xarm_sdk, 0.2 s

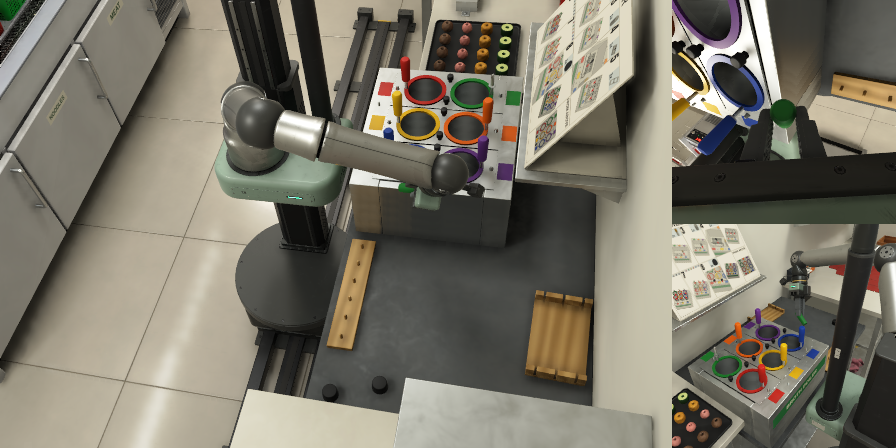R 207 435 256, -47 -34 -81, 87 -3 -49, 22. Base. Camera 1207 606 1501, -56 -21 -80, -21 97 -11
arm.set_servo_cartesian([207.0, 435.1, 255.7, -148.6, 18.2, 98.9])
arm.set_gripper_position(169)
base.move(0.0, 0.0, 0.0)

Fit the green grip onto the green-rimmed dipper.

arm.set_servo_cartesian([164.1, 455.7, 293.1, -147.9, 6.9, 105.6])
arm.set_gripper_position(3)
